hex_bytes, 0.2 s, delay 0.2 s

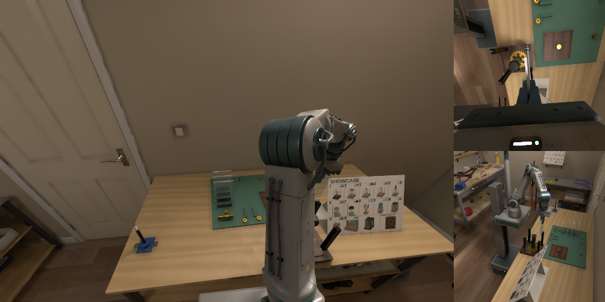R 381 450 464, 0 100 0, -12 0 99, 2. Base. Camera 810, 0 55 83, 100 0 0

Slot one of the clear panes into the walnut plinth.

80380F877800800800FFF800800800
